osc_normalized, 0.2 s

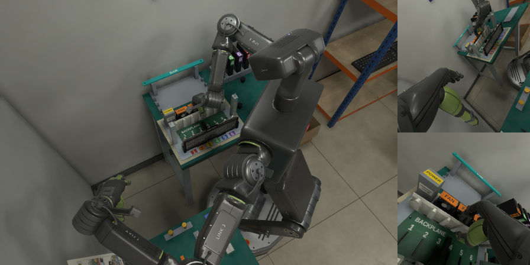R 385 -105 58, -1 1 -100, 83 -55 -2, 26, tips 15 26 124, 24 68 126, 6 67 126, -10 41 64, -22 40 58. L 346 447 271, -1 -1 -100, -49 87 -1, 96, tips 15 12 123, 21 -106 124, 4 -106 125, -13 -107 122, -28 -104 102. Base. Camera -20 566 1136, 28 -45 -85, -87 -49 -2

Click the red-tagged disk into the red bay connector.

[0.000, -0.001, 0.034, 0.000, 0.000, 0.000, 0.45, 0.000, 0.000, 0.000, 0.000, 0.000, 0.000, 0.000, 0.000, 0.000, 0.000, -0.002, 0.010, 0.007, -0.003, 0.010, 0.000, 0.000, 0.000, 0.000, 0.000, 0.000, -1.00, 0.000, 0.000, 0.000, 0.000, 0.000, 0.000, 0.000, 0.000, 0.000, 0.000, 0.000, 0.000, 0.000, 0.000, 0.000, 0.000, 0.000, 0.000]
